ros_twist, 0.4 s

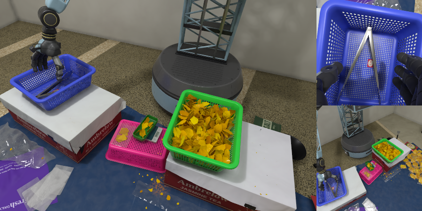R 511 -732 357, 27 -11 -96, -23 -97 5, 113, tips 0 -69 176, 30 66 178, 0 66 179, -30 67 178. Camera 1235 48 1038, -70 -17 -70, -29 95 6

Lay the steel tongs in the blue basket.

twist: {linear: {x: -0.025, y: 0.050, z: 0.156}, angular: {x: -0.41, y: -0.23, z: -0.05}}
gripper: {position: 0.113}
thumb: {thumb_x: 0.000, thumb_y: 0.000, thumb_z: 0.000}
index: {index_x: 0.000, index_y: 0.000, index_z: 0.000}
middle: {middle_x: 0.000, middle_y: 0.000, middle_z: 0.000}
ring: {ring_x: 0.000, ring_y: 0.000, ring_z: 0.000}
